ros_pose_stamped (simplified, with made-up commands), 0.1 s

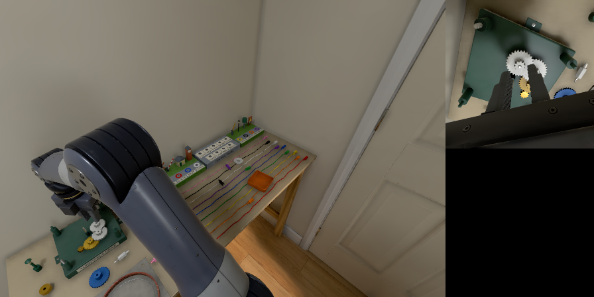R 548 170 869, 0 0 -100, -74 -67 0, 25. Base. Camera 6 97 1428, 59 -52 -62, -66 -75 0
pose: {position: {x: 0.5476, y: 0.1695, z: 0.8694}, orientation: {x: -0.914, y: 0.406, z: -0.002, w: 0.001}}
gripper: {position: 0.0248}
base: {forward: 0.0000, left: 0.0000, turn_left: 0.000}

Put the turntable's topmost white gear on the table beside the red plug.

pose: {position: {x: 0.5467, y: 0.1696, z: 0.8695}, orientation: {x: -0.914, y: 0.405, z: -0.002, w: 0.001}}
base: {forward: 0.0000, left: 0.0002, turn_left: 0.000}
